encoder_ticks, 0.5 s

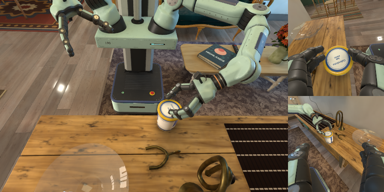R joints 6 -4 -7 143 67 39 -47, 486 -161 356, 57 64 -52, 71 -70 -10, 152, tips 0 -92 177, 15 90 178, -15 90 178. L joints 58 72 73 93 -56 60 -3, 652 169 166, 15 -81 -57, -99 -9 -13, 70, tips 0 47 175, 15 -46 177, -15 -45 177. Torso joints 377. Camera 993 43 653, -62 1 -79, -1 100 2
2118,2007,1970,3670,2813,2487,1513,152,0,-92,177,15,90,178,-15,90,178,2708,2871,2874,3104,1411,2728,2014,70,0,47,175,15,-46,177,-15,-45,177,377

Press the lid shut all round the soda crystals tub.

2118,2007,1970,3670,2812,2487,1514,152,0,-92,177,15,90,178,-15,90,178,2639,2898,2865,2969,1396,2928,1812,70,0,47,175,15,-46,176,-15,-46,177,376
